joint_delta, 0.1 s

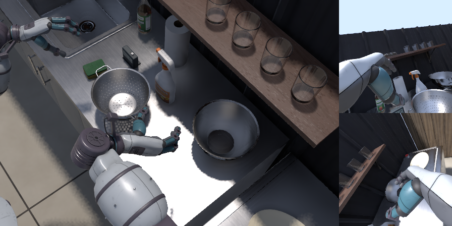R joints 146 33 -84 123 -121 104 2, 701 -5 404, 79 46 -41, 36 -88 -30, 89, tips 21 3 154, 30 113 155, 6 113 154. L joints 52 46 33 110 87 -69 -6, 671 506 307, 61 -49 -62, -66 12 -74, 89, tips 22 -3 154, 30 -112 155, 6 -113 154. Torso joints 385. Camera 357 -415 1388, 34 37 -87, 78 -62 4

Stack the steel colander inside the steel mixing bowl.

R513430456463504520541499t500500500i500500500m500500500 L520509459490519486366501t500501500i500500500m500500500
